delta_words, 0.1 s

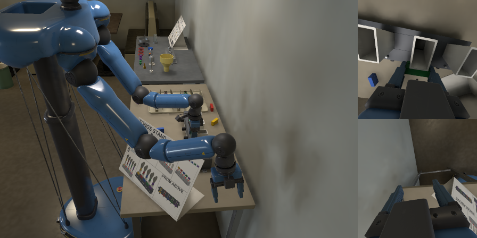R 203 737 570, 19 98 -10, -98 17 -12, 79. L 109 869 1057, 0 100 0, 10 0 -99, 57. Base. Camera 992, 2 58 81, 100 -4 0

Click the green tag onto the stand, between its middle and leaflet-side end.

R left 1 up 1 L right 1 down 4 away 1 tipaway 0 close 10 B500500500
